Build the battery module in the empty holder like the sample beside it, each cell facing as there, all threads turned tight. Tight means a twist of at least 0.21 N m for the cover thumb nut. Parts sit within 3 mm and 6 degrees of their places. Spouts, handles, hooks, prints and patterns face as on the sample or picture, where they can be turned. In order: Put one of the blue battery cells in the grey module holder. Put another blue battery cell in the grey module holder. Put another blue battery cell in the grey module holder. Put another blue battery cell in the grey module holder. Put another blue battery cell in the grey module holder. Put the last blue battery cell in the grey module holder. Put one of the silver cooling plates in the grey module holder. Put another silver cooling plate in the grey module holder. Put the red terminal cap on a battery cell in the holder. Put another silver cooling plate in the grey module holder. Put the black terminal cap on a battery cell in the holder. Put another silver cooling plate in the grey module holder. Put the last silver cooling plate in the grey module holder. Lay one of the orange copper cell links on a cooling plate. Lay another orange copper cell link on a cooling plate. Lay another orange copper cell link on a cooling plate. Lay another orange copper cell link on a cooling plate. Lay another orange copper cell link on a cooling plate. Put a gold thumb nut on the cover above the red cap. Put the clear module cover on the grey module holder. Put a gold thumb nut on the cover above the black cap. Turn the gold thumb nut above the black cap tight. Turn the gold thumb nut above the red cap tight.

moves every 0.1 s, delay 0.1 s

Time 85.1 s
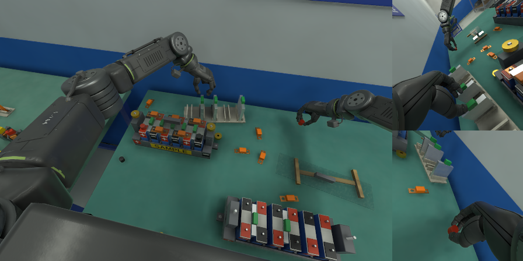C555 R603638355501600501448499585010t513527604i520551605m505550605r492533550l482533545e614562270 L508622379500600499400500502023t513478605i520443606m505443605r492466555l482467550e444571320 E512555

R466491479499476500500e503496497 Le503498501
R467491479499476501500e502500497
R467490480499476501500r500501499l500501499e500499500
R467491480500476501500
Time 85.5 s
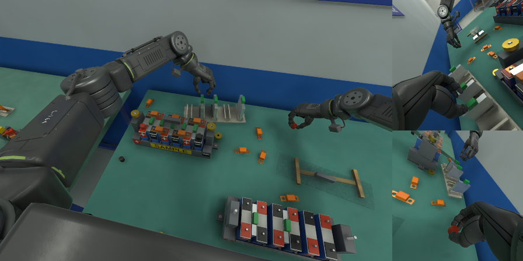C555 R592635348500600501426500568010t513527604i520551605m505550605r492533549l482534544e616559267 L508622380500600500400500502023t513478605i520443606m505443605r492466555l482467550e445570321 E512555

R467491480500476500500
R467491479500477500500
R467491479500477500500r500501499
R467490479499477500500
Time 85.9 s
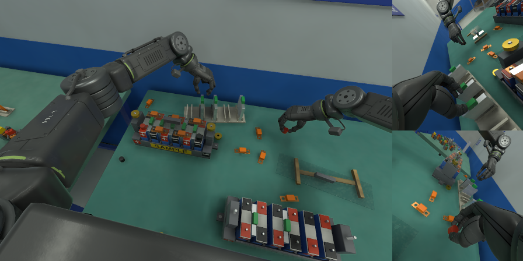C555 R581632342501600501410500544010t513527604i520551605m505550605r492534548l482535543e617559267 L508622380500600500400500502023t513478605i520443606m505443605r492466555l482467550e444570321 E512555

R467491480499477500500e495496507
R467491480499477500500e493496511
R467491480500477501500e493498511
R468491479500476500500e493498510
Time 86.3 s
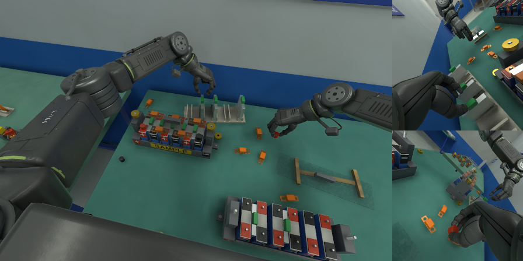C555 R570629335501600501402501517010t513527604i520551605m505550605r492535547l482535543e616557268 L508622380500600500400500502023t513478605i520443606m505443605r492466555l482467550e445570321 E512555

R468491479500477500500e492498511
R468491479500477500500e491497512
R468491480499477500500
R468491480499477500500
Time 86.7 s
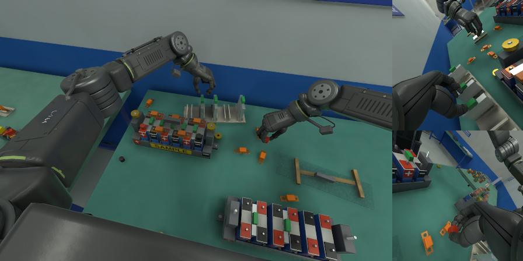C555 R559626328500600501401501489010t513527604i520551605m505550605r492535547l482535543e614556271 L508622380500600500400500502023t513478605i520443606m505443605r492466555l482467550e445570321 E512555

R468491480499477500500
R468491480500477500500
R468491480500477500500
R467491480500477500500e482495519
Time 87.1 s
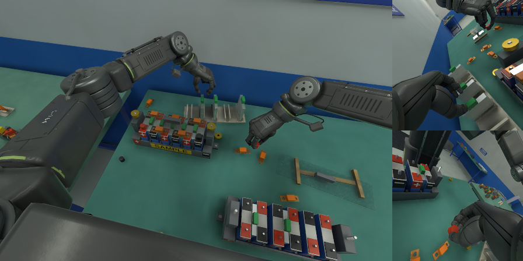C555 R548623321501600501408501462010t513527604i520551605m505550605r492535547l482535543e610555276 L508622380500600500400500502023t513478605i520443606m505443605r492466555l482467550e445570321 E512555

R468491480500477500500
R468492479499477500500
R468491480499477501500
R468492479499477501500
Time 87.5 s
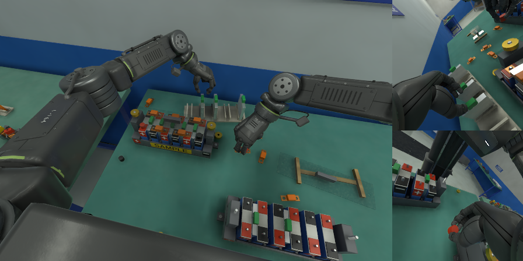C555 R537619314501600501422501438010t513527604i520551605m505550605r492535547l482535543e604552282 L508621380500600500400500502023t513478605i520443606m505443605r492466555l482467550e444570321 E512555

R470492481500478500500
R479494486500485500500
R490496492500492500500
R498499497
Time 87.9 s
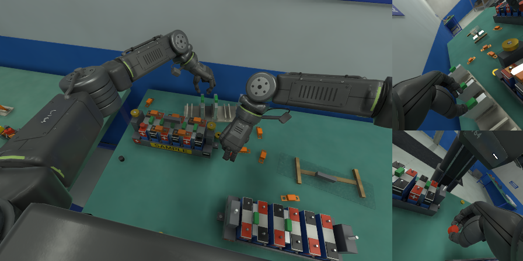C555 R527617309500600501438501421010t513527604i520551605m505550605r492535547l482535543e597552288 L508621380500600500400500502023t513478605i520443606m505443605r492466555l482467550e445570321 E512555

Re497498502
hold
R500499499
hold
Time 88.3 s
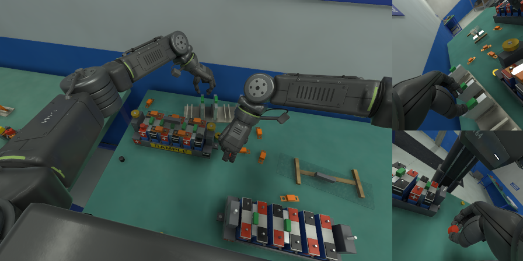C555 R527618309500600500439500420010t513527604i520551605m505550605r492535547l482535543e596552288 L508622380500600500400500502023t513478605i520443606m505443605r492466555l482467550e445570321 E512555

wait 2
R501500499
L501499498
R501500499
hold
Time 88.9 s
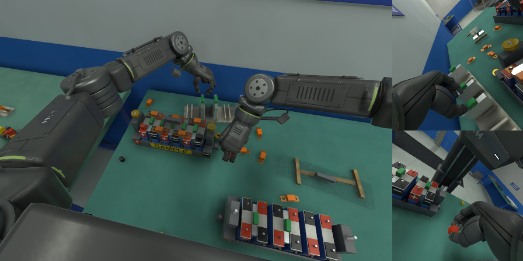C555 R527618309500600500439500421010t513527604i520551605m505550605r492535547l482535543e596552288 L508622379500600500400500502023t513478605i520443606m505443605r492466555l482467550e445570321 E512555

hold
hold
R489497492500492500500e488492508 Le504500500
R478494486500485500500e475486515
R470491481500479500500e465479519
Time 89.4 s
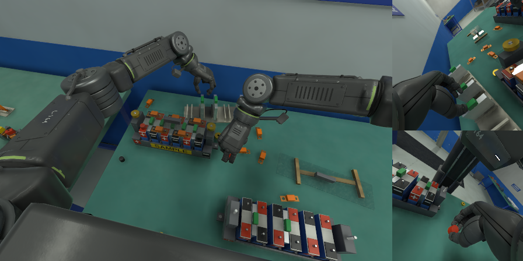C555 R525618308500600500443500418010t513527604i520551605m505550605r492535547l482535543e595552289 L508622379500600500400500502023t513478605i520443606m505443605r492466555l482467550e445570321 E512555

R468491480500477500500e463482518
R470492480500478500500
R473492482500480500500 L500498498
R480494486500485500500
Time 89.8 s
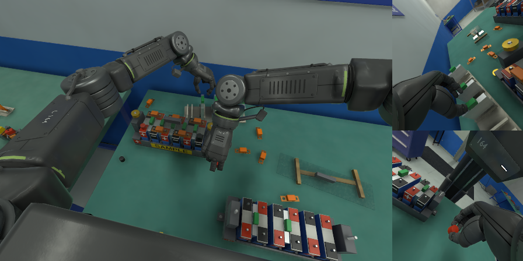C555 R515615301500600500467500406010t513527604i520551605m505550605r492535547l482535543e584545295 L508622379500600500400500502023t513478605i520443606m505443605r492466555l482467550e445570321 E512555

R486496490500489500500
R493498494 L500499498
hold
R500499498
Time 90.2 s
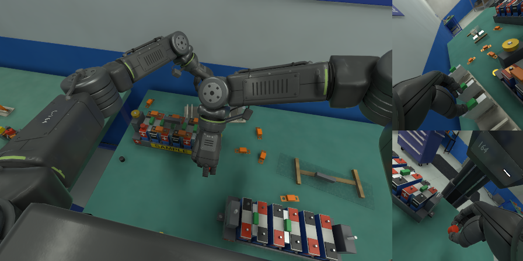C555 R510614298500600500479500402010t513527604i520551605m505550605r492535547l482535543e577545297 L508622379500600500400500502023t513478605i520443606m505443605r492466555l482467550e445570321 E512555

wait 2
R505500501500502500500 L500503497500499500500
R511500505500505500500e511497496 L499507496
R523500511500511500500e519490492 L499515496
R534499517500516500500e526486488 L499519496
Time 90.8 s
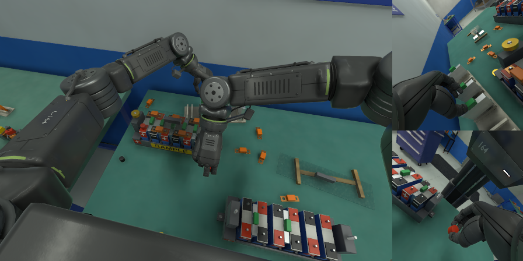C555 R512614299500600500477500403010t513527604i520551605m505550605r492535547l482535543e578545297 L508623379500600500400500501023t513478605i520443606m505443605r492466555l482467550e445571320 E512555

R543499521500520500500e535490483 L500518497
R548499523500522500500e539497480 L500514497t500496500i500505500m500503500
R550499524501523500500e540502478 L501508498t500494500i500507500m500505500
R550500524501523500500e536503478 L500504498t500494500i500507500m500505500
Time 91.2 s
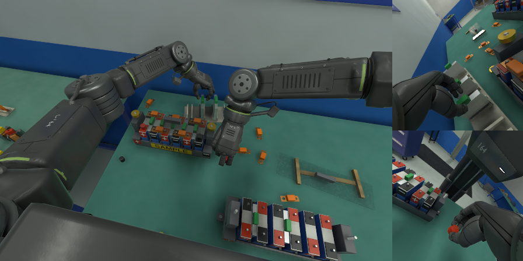C555 R525614306500600500456500410010t513527604i520551605m505550605r492535547l482535543e589541291 L508629378500600500400500501021t513477605i520444606m505444605r492466555l482467550e445574320 E512555

R549500524500523500500e531503479 Lt500494500i500507500m500505500
R549500524500523500500e527503480 Lt500494500i500507500m500505500
R549499524500524499500e524504481 Lt500499499i500502499m500505500
R549499525500524499500e521504482 Lt500495498i499505498m500501499
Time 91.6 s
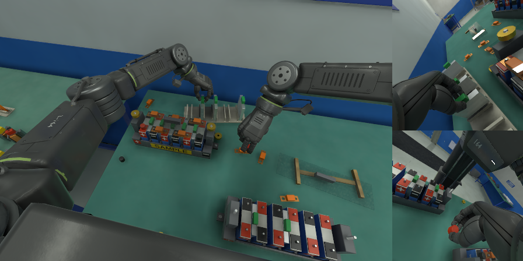C555 R542614315499600500433499426010t513527604i520551605m505550605r492535547l482535543e601542284 L507631379500600500400500501010t513472605i521451607m505450606r492466555l482467550e445574320 E512555

R549499525500524499500e518504483 Lt501489496i498506497m500502498l500500499
R548499524500523500500e514505487 L500498499t501483495i498508498m500504498r500500497l500500498
R546499523500522500500e512506488 L500493499t502483494i498509497m500506497
R542499521500520500500e509505490 L500485498t502484495l500500498
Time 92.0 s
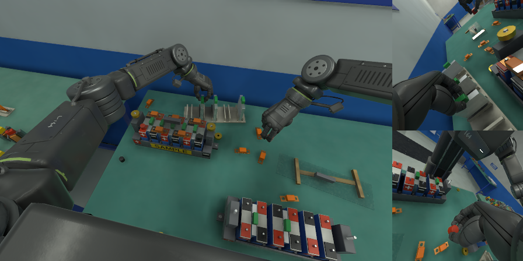C555 R559614324499600500414499449010t513527604i520551605m505550605r492535547l482535543e609543277 L507631379500600500400500501008t512472605i520452606m505451605r492466554l482467549e445574319 E512555

R533499516501516499500 L500471496i498510496r500500498l500500498
R522499510501511499500 L501459493r499500498
R511499505 L505451484
L511448474500501500500i498509497r500500498l501499498e481477502
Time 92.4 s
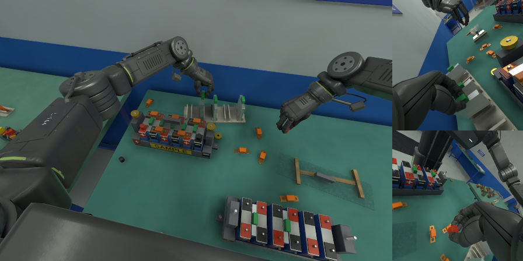C555 R572614330499600500405499467010t513527604i520551605m505550605r492535547l482535543e611545274 L508623378500600500400500501008t512471605i520452606m505451605r492466551l482467547e442571320 E512555

L515449465500502500500
L518452460499503500500
L520457455499504499500r500499498l500500498
L522463453499504499500
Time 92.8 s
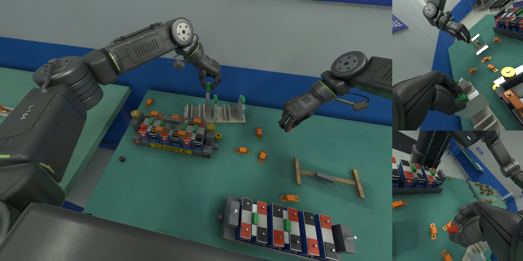C555 R573614331500600500405500469010t513527604i520551605m505550605r492535547l482535543e612545274 L513605368499600501400499503008t512471605i521452606m505451605r492466549l483466545e435563321 E512555

L522474453499504499500
L521485454499503500500e500491501
L522495452500503500500
L524501448500504500500r499499499l500499499
